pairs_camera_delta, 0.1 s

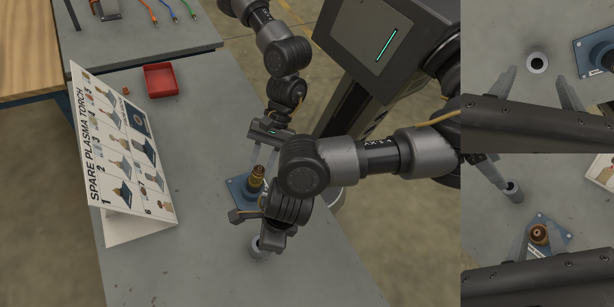R 77 39 733, -27 91 31, -94 -32 11, 31. L 83 195 662, -8 54 84, 20 -82 54, 67. Camera 1629, 8 -54 -84

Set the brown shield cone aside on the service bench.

R: position x=+0 y=+0 z=+0 grip=-30 | L: position x=+0 y=+0 z=+0 rotation rx=+0.0 ry=-0.1 rz=+0.0
